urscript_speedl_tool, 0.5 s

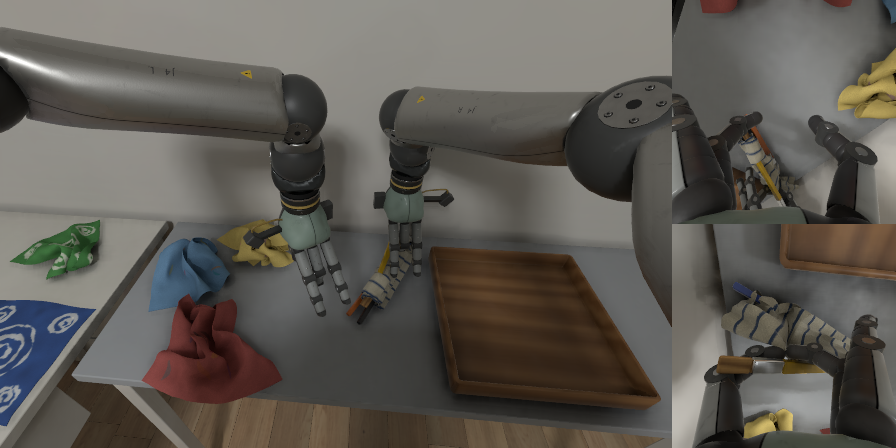R 131 497 512, 0 100 -1, 8 -1 -100, 0, tips 0 -8 129, 23 86 142, 0 9 131, -23 82 143. L -56 452 400, -1 100 0, -51 -1 86, 54, tips 0 38 145, 23 -102 130, 0 -33 147, -23 -102 130. Base. Camera 552, 0 66 76, 100 0 0

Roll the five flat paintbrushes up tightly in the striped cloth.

speedl(in_tool([0.001, -0.001, 0.000, 0.00, 0.00, 0.00]), a=5) # right
rq_move(254) # right
set_thumb([0.000, 0.000, 0.000]) # right
set_index([0.000, 0.000, 0.000]) # right
set_middle([0.000, 0.000, 0.000]) # right
set_ring([0.000, 0.000, 0.000]) # right
speedl(in_tool([-0.060, -0.061, 0.023, -0.01, 0.00, -0.37]), a=5) # left
rq_move(149) # left
set_thumb([0.000, 0.000, 0.000]) # left
set_index([0.000, -0.001, -0.002]) # left
set_middle([0.000, 0.000, 0.000]) # left
set_ring([0.000, -0.001, -0.001]) # left
set_base([0.000, 0.000, 0.000])
